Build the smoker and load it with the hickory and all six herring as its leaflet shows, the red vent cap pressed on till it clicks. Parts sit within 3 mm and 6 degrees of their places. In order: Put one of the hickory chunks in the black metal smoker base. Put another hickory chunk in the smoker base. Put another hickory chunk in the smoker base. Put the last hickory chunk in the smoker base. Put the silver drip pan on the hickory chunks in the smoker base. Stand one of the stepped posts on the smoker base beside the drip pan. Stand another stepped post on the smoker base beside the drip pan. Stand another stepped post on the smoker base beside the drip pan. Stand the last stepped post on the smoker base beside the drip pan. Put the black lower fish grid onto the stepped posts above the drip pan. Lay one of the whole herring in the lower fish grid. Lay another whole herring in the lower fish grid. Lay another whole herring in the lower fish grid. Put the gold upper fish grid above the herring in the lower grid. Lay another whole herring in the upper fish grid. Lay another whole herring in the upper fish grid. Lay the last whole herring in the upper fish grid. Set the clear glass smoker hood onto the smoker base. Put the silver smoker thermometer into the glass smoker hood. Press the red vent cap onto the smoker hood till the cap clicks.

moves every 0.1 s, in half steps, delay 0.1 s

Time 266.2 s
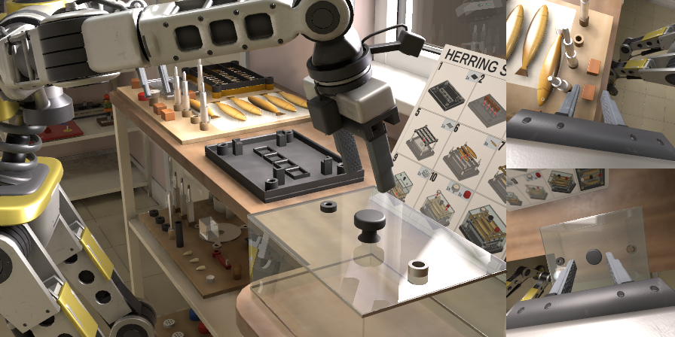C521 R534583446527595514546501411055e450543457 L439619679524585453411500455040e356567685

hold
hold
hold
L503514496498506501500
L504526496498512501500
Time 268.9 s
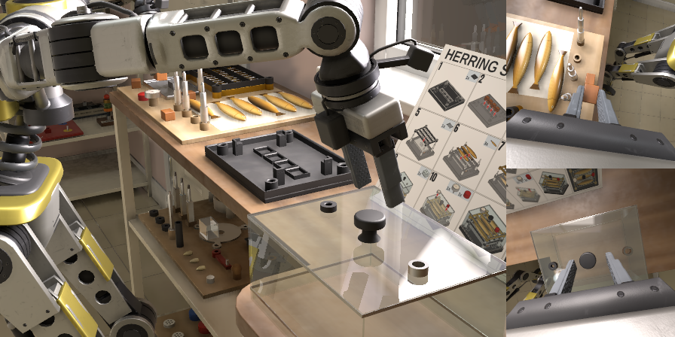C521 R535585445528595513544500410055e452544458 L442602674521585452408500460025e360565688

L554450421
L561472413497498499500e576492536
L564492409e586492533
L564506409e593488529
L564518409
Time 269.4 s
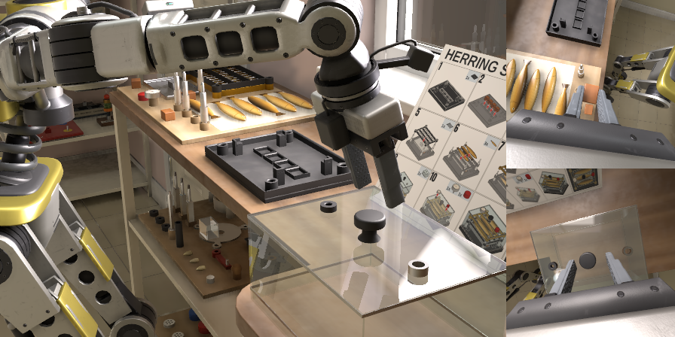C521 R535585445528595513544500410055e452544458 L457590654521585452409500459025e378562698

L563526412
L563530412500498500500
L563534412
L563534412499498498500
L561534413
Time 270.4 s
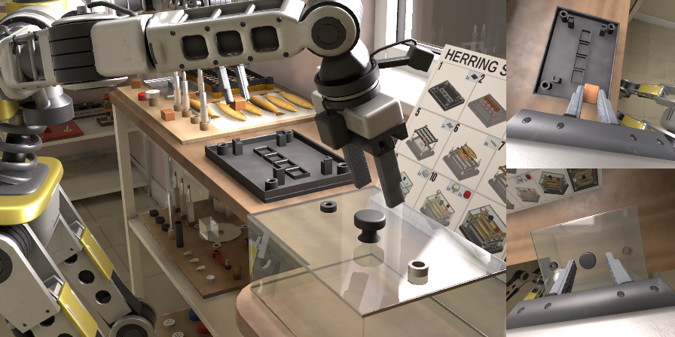C521 R535585445528595513544500410055e452544458 L491606608522585452409500458025e439561694

L564538414500498500500
L564538414
L563538417e570514417
L559540421e560514418
L553538428501498497500
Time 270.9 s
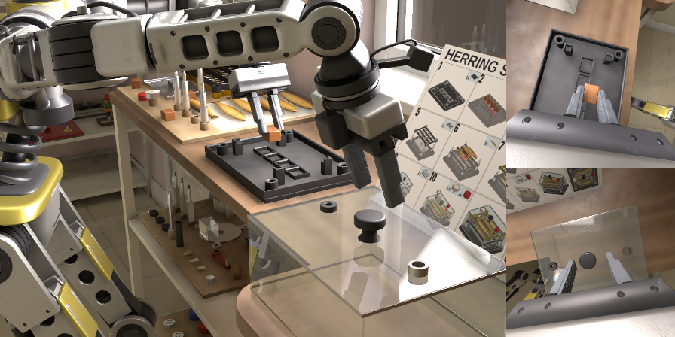C521 R535585445528595513544500410055e452544458 L508615585522585452410499457025e462566674

L540536446
L529530465
L516520483
hold
hold
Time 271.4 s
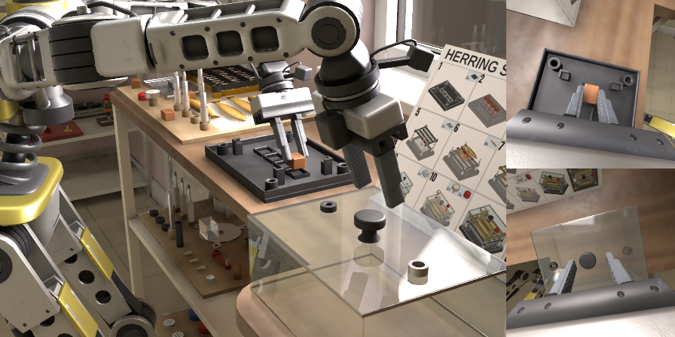C521 R535585445528595513544500410055e452544458 L518623572523585452410500457025e470570661

hold
L501506502
L502512504
L501514502500498500500
L500514500
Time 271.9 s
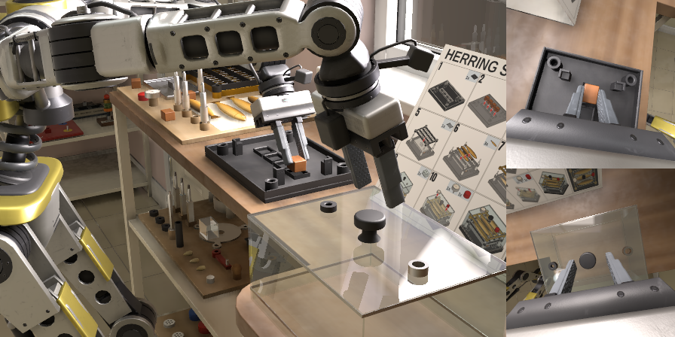C521 R535585445528595513544500410055e452544458 L518625572523585453410500456025e470570661

L500512500
L500510500
hold
hold
hold
L500500500500500500510
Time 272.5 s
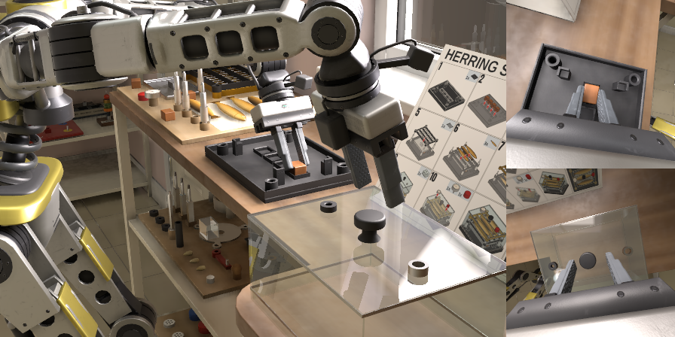C521 R535585445528595513544500410055e452544458 L518627572523585453410500456025e470572660

L500500500500500500504
hold
hold
L501488502
L501468502
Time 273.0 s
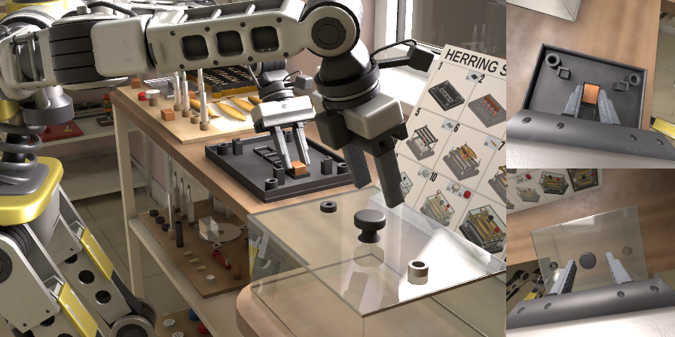C521 R535585445528595513544500410055e452544458 L518627572523585453410500456029e470572660

L496446511
L488430526500498500500
L480426550503494501517
L470436573504490503500
L463452590504488504500
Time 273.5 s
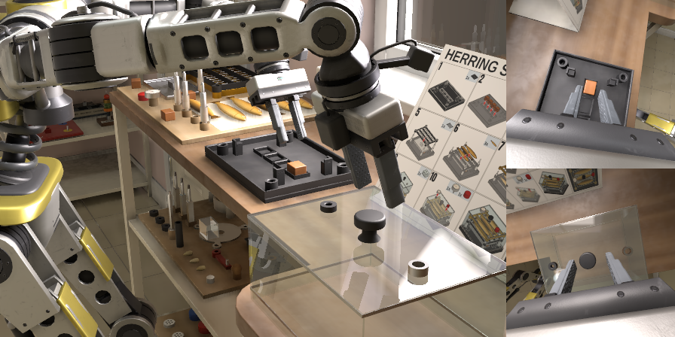C521 R535585445528595514544500410055e452544458 L516613578525585454411500454044e467565666

Re500502500 L461464600507484505500e443470574
L460474603507482505500e437472570
L460482603507480505500
L458488604508478507500
L457490607508478507500
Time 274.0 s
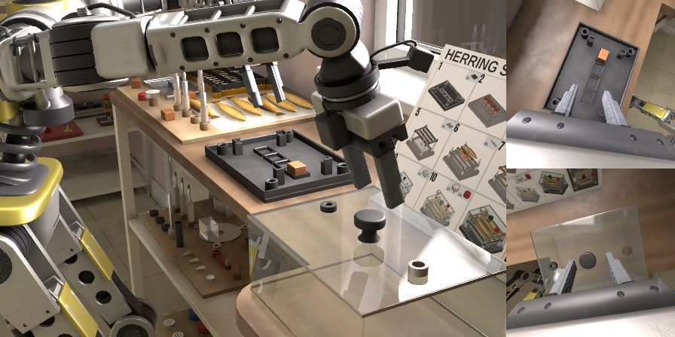C521 R535585445527595514544500410055e452544458 L505603603528588462419500441046e451558685

L457494607508480507500
L455496606509480509500
L455496606509480509500
L454496604508478507500
L451496603506478508500
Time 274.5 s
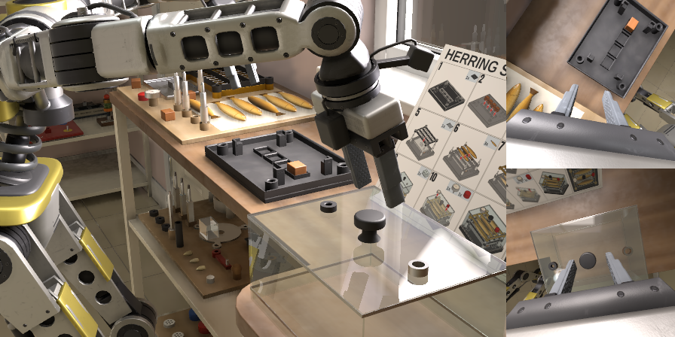C521 R535585445528595514544500410055e452544458 L492601631528592474432500427046e428558698

L449496604506480508500
L448496602506480508500
L446496601507480510500
L443496600505480511500
L443494600505478509500
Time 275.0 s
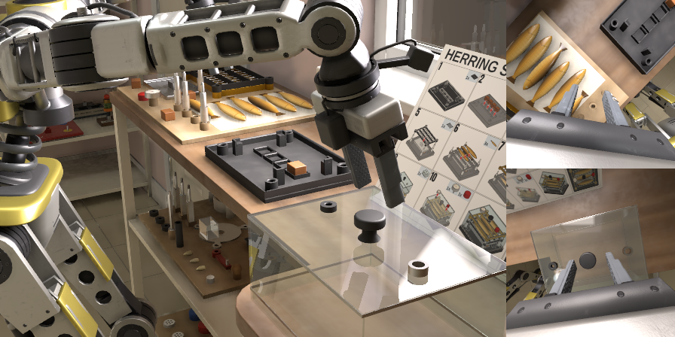C521 R535585445528595514544500410055e452544458 L478600658526595484447500415046e402560702

Re502500499 L442494599505478509500e424514491
L441494597505480511500e429516489
L440496595505480511500e435514486
L438496594505478511500e443510484
Re498494501 L435494593505478509500e446508482
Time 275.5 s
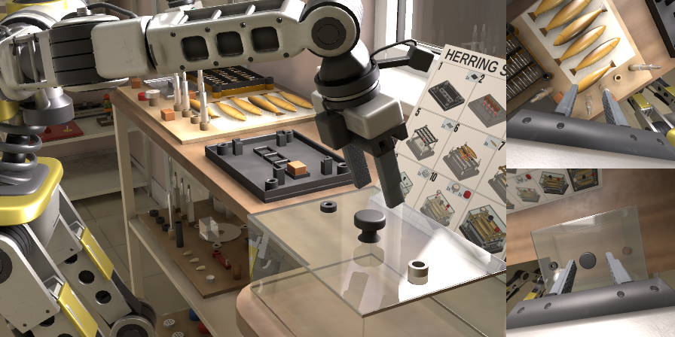C521 R535585445527595514544500410055e452544458 L462598684520598492465499406046e382563699

L434494591505480509500e453506481
L431496591503480510500e462504483
L431498591503478510500e462492483
L431500591503478510500e465480484
L431502589503480510500e469470487
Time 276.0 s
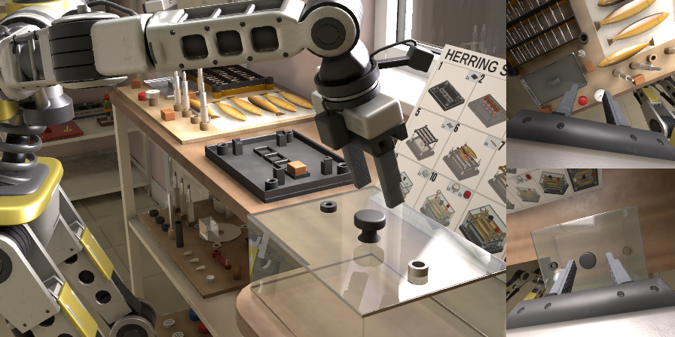C521 R535585445527595514544500410055e452543458 L443597708513599497484499401046e369564694

L432510588501480511500e478466487
L434518587503480510500e484474490
L435530584503480510500e490490494
L437544579502482508500e497502499
L447562567501486506500
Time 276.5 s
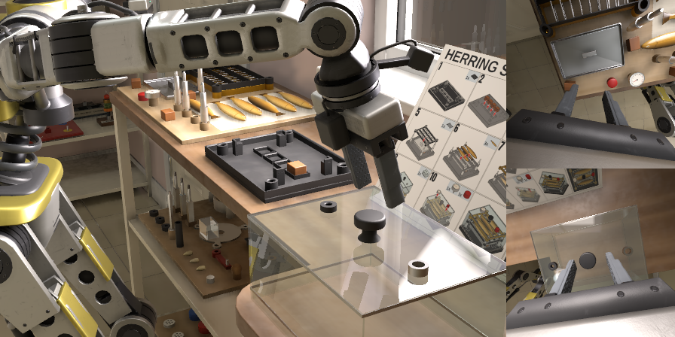C521 R535585445528595514544500410055e452544458 L424601731504600500503500400046e364558691

L461576551500492504500
L478574531502496504500
L490560516501498502500
L496540506
hold
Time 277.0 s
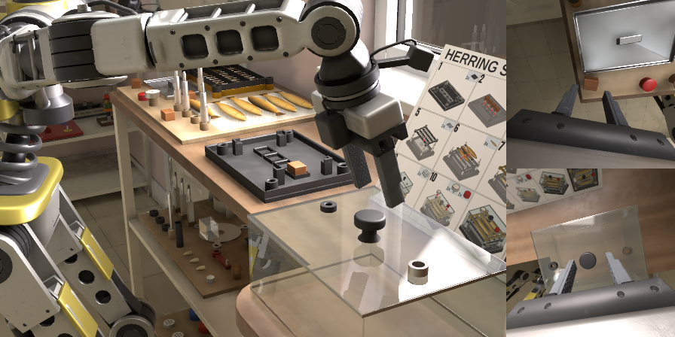C521 R535585445528595513544500410055e452543458 L415618743500600499510500401046e364559691

hold
hold
hold
L501514497502492499500e496508500
L500526496502484499500e496510500
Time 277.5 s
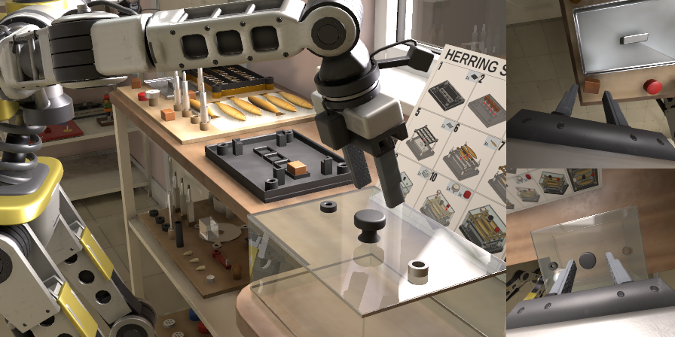C521 R535585445528595513544500410055e452543458 L415620743500600500510500401046e365559691

L501530497500488500500e500508500
Re500502500 L500526500e503506501
L500518500
L500512500
L500508500
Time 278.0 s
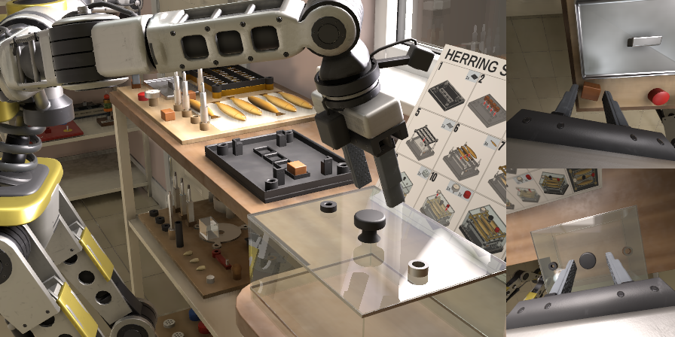C521 R535585445528595513544500410055e452544458 L415627742500600500518500402046e365561691

L500504500
L500502500
L500500500500500500460
L500500500500500500460
L500500500500500500469
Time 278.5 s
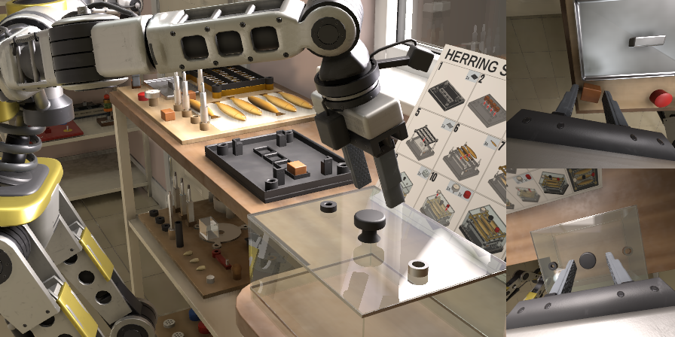C521 R535585445528595513544500410055e452544458 L415628742500600500518500402031e365561691

hold
hold
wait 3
L502480499
L505458493
L521446471500496500500
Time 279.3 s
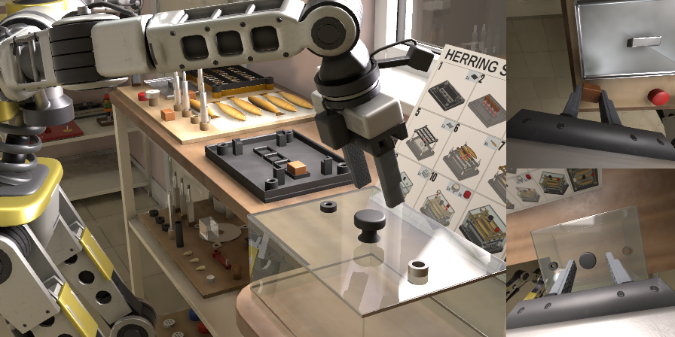C521 R535585445528595513544500410055e452544458 L415625742500600500518500402031e365561691

L540446446500494500500e494494496
L555456427500494500500e500498500
L564470418500492500500e509496504
L569482414498490501500e516498510
L568488412498490501500e525502514
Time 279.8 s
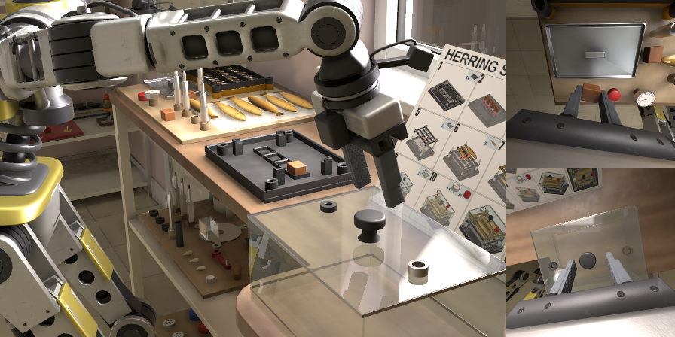C521 R535585445528595513544500410055e452544458 L428614726500600501524501403031e364559691

L569492411497490499500e531504518
L569496411499488498500
L568498412500488500500
L567500410498490501500
L567500410498490501500
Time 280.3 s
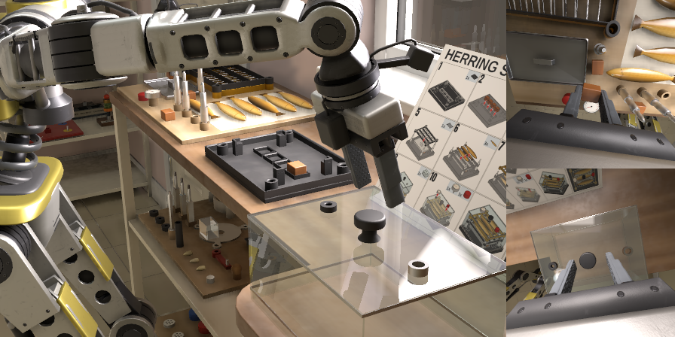C521 R535585445528595513544500410055e452543458 L447612702500600501533501406031e374559696

L566500409499490498500
L563500408499490498500
L562500406500490500500
L560500405498492501500
L560500405499494498500
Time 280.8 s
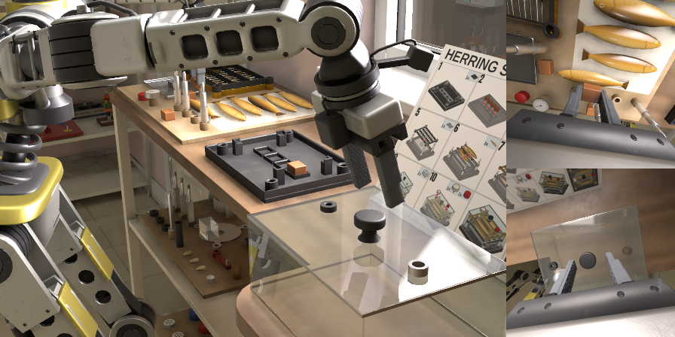C521 R535585445528595513544500410055e452544458 L465612678500600501541501409031e394559702

L557500404499496498500
L556500402
L553500401e609504476
L552500402e609498467
L551498401
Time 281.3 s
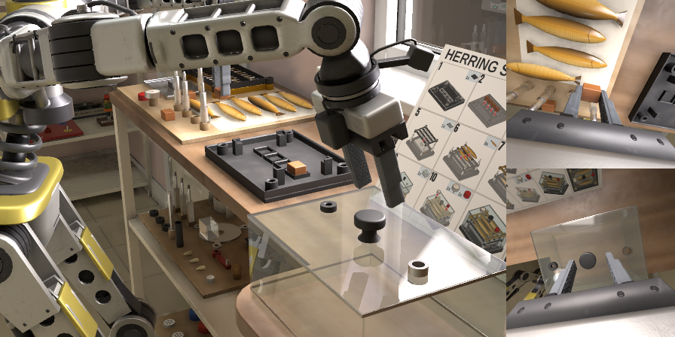C521 R535585445528595513544500410055e452543458 L480612652500600500544500410031e423561700

L550498399
L547500398
L545502399
L543500398
L543502398
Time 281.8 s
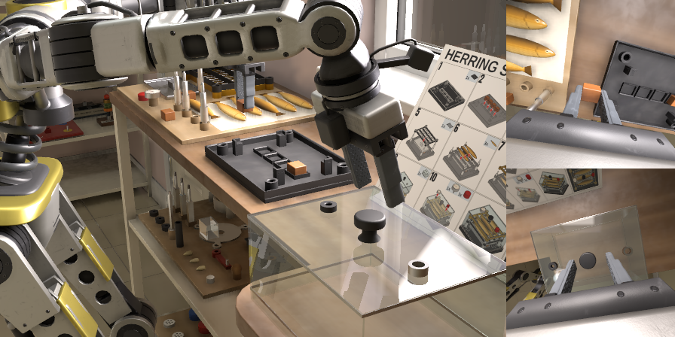C521 R535585445528595513544500410055e452544458 L494612625500600500544500410031e450561686

L544504397e570496417
L544508397
L543512398
L541520399
L538530407
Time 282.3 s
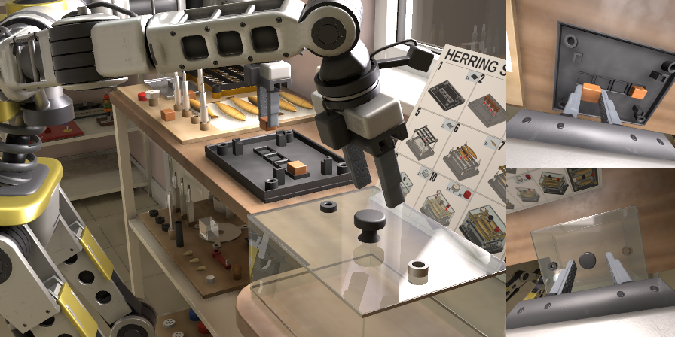C521 R535585445528595513544500410055e452544458 L506614598500600500544500410031e469562663

L534538420
L525542447
L513540473
L504526491
hold
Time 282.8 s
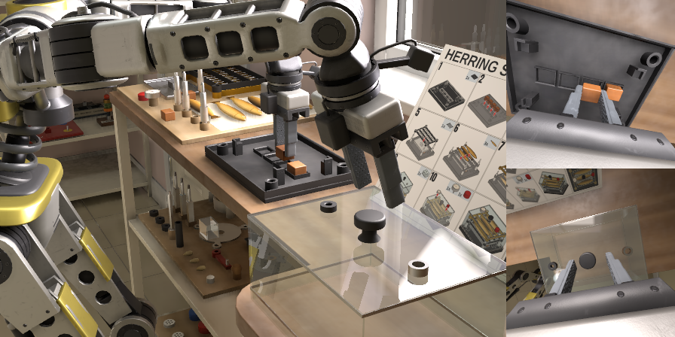C521 R535585445528595513544500410055e452544458 L513624583500600500544500410031e476566645

L501502502
hold
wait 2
L500506500
L500512500501500502500
L500514500
